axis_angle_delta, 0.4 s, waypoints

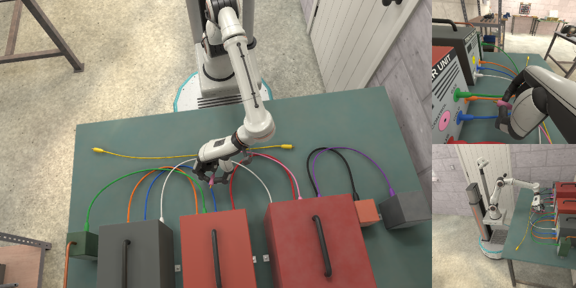R 692 -106 914, 47 -19 -86, -36 -93 1, 1, tips 24 49 154, 26 80 156, 9 64 89, -14 61 80, -31 60 72. Base. Camera 1034 -56 2021, -40 -1 -92, 13 99 -7

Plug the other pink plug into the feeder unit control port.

position: 5.3 2.9 -0.1; rotation: 0.01 -0.11 0.99 13.9; gripper: 0.0; thumb: 0.2 1.1 -0.5; index: 0.2 -1.1 -0.6; middle: 0.0 0.0 0.0; ring: 0.0 0.0 0.0; little: 0.1 0.0 0.0
